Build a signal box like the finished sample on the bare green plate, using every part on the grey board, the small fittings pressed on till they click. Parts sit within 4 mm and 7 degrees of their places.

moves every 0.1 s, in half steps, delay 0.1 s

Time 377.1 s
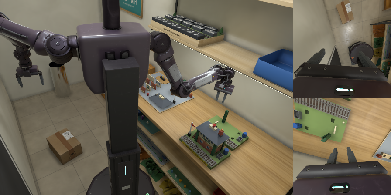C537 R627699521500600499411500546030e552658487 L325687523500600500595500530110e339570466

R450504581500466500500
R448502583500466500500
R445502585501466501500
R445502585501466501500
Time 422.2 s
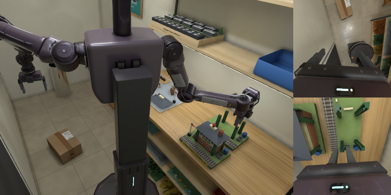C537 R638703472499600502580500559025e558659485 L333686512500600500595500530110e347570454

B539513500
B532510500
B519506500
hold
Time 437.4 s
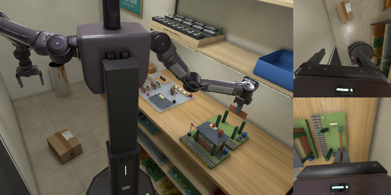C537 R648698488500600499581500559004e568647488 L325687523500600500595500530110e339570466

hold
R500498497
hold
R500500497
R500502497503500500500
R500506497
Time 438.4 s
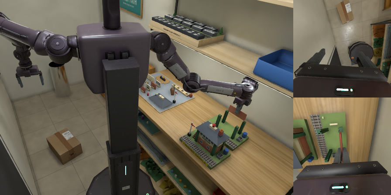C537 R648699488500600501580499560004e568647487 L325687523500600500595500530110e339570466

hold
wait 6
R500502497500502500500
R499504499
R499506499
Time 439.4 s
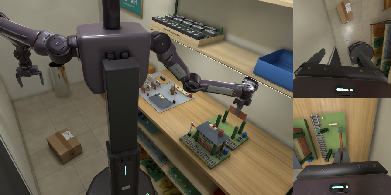C537 R648699488500600501581499559004e568647487 L325687523500600500595500530110e339570466

R500504497
R500504497
R499506499
R499508499
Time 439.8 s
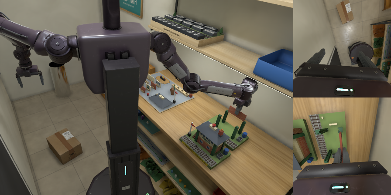C537 R648701488500600501581499559004e567647486 L325687523500600500595500530110e339570466

R500508497
hold
hold
hold
R499512499
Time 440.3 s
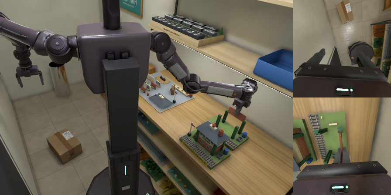C537 R648702488500600501581499559004e567648485 L325687523500600500595500530110e339570466

R499526499
R500542497
R500556497
R499564499
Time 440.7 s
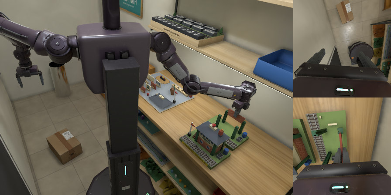C537 R648709488500600501581500559004e567647480 L325687523500600500595500530110e339570466

R499564499
R500554497
R500542497
R501526499
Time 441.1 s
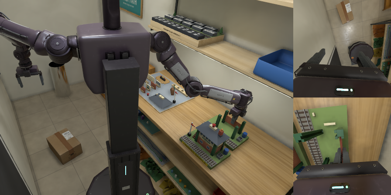C537 R648723488500600501581500559004e568646476 L325687523500600500595500530110e339570466

R500514500
hold
hold
R500502497501500501516
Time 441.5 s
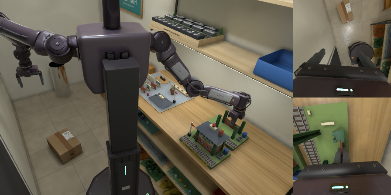C537 R648726488501600501581499559004e568646476 L325687523500600500595500530110e339570466

hold
hold
hold
R499494499
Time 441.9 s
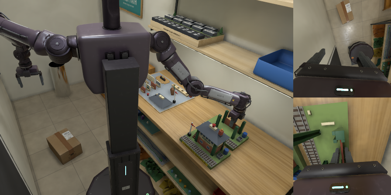C537 R648726488500600501581499559020e568646476 L325687523500600500595500530110e339570466

R499480499
R499462499500502500500
R501444499500508497500
R500438497502514496500
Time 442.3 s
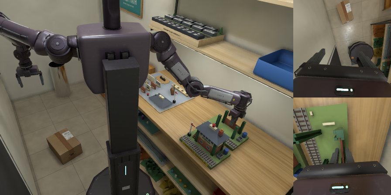C537 R648718488501600501582499557020e567647477 L325687523500600500595500530110e339570466

R499446499500524494500
R494456503500534492500
R491460508502536490500
R487462512503536492500
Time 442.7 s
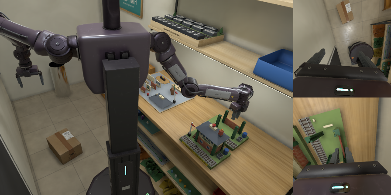C537 R648709489507600501592493540020e561653482 L325687523500600500595500530110e339570466

R482466519503536492500
R478476523506536492500
R475486529506536492500
R469494534507536493500
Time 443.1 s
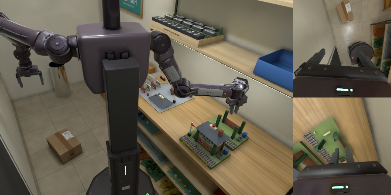C537 R643702495515599501598485509020e552658489 L325687523500600500595500530110e339570466

R464498538507536493500
R461500541509534495500
R457502545512534495500
R453504549512536495500
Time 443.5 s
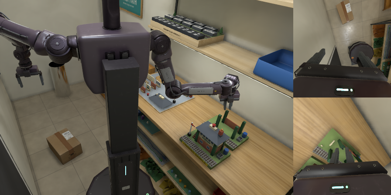C537 R634702504520598504596481481020e540663493 L325687523500600500595500530110e339570466

R450504552511536498500
R447504554513534499500
R444504560514534501500
R439504561514534501500
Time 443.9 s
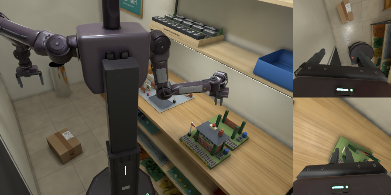C537 R623703515523597506588482457020e527666493 L325687523500600500595500530110e339570465

R438504562514534503500
R434506564515534505500
R431506566514534506500
R429506568514534506500
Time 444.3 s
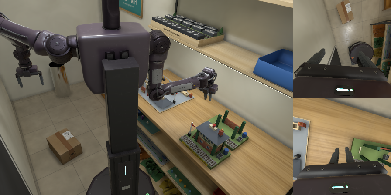C537 R609704530523597510574490433020e516667490 L325687523500600500595500530110e339570465

R428504566515534508500
R426504568515534511500
R425506569514534512500
R422506572512534510500
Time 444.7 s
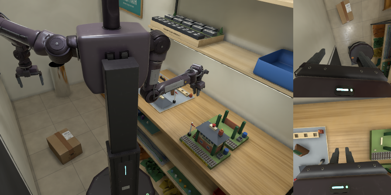C537 R590705547520597515551503414020e510667484 L325687523500600500595500530110e339570465

R419506569514532512500
R419504569512532513500
R418504570512534513500
R418506567511534515500
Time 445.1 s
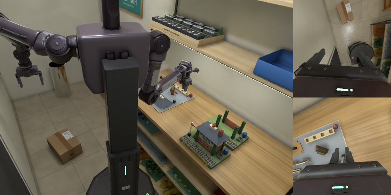C537 R573706561516597519530513405020e511667479 L325687523500600500595500530110e339570465

R416506566509532516500
R415504567509532516500
R414504566506534516500
R414504563502534517500
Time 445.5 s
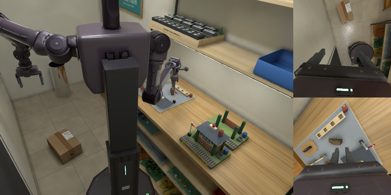C537 R554707576510597522503522402020e516667482 L325687523500600500595500530110e339570465

R413506558502534517500
R413504558501534516500
R411504554497534514500
R411504551494534514500
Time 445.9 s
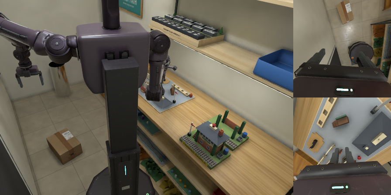C537 R534708590504598520474520406020e519667492 L325687523500600500595500530110e339570465

R414504549494534514500
R414502546492534512500
R413502542491534508500
R415504537490536507500
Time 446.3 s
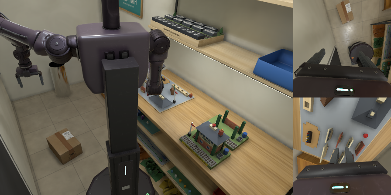C537 R512709602500599512445510417020e517665506 L325687523500600500595500530110e339570465

R416504533490536507500
R419502530490534504500
R427502524490532501500
R437502517492528500500
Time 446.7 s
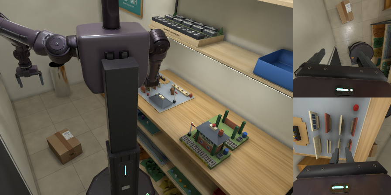C537 R496710608500600505427503432020e510660520 L325687523500600500595500530110e339570465

R454500509493520501500
R471498504496512501500
R487498501499506501500
hold
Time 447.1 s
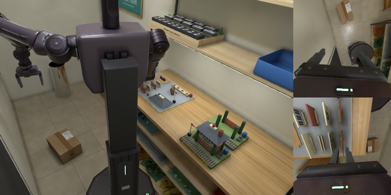C537 R486711610500600500418500442020e506657525 L325687523500600500595500530110e339570465

hold
hold
hold
R503500497
R504500499
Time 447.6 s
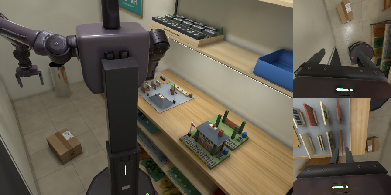C537 R486711610500600500418500443020e506657525 L325687523500600500595500530110e339570465

hold
hold
hold
R503504497e499504501 L503502497
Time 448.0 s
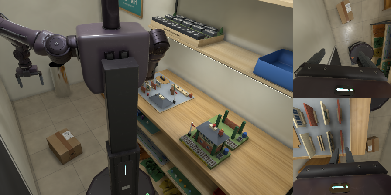C537 R486711610500600500418500443020e506657525 L325687523500600500595500530110e339570465

R503518497e499518501 L503516497e501518507
R503532497e498532504 L503530497e501534507
R501536499e497536506 L501536499e501540507
R501530501e497532506 L503530500e501534507
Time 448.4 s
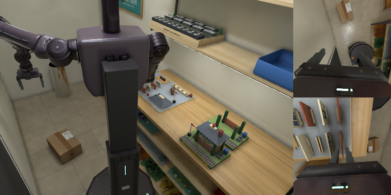C537 R486717610500600500418500443020e506663524 L325693522500600500595500530110e339576465

R503518500e498518504 L503516497e501520507
L503502497
hold
hold
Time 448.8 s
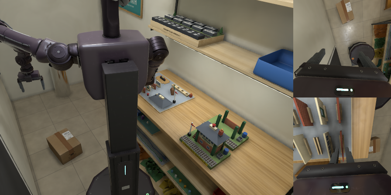C537 R486720610500600500418500443020e506666524 L325696522500600500595500530110e339578465

hold
hold
hold
hold
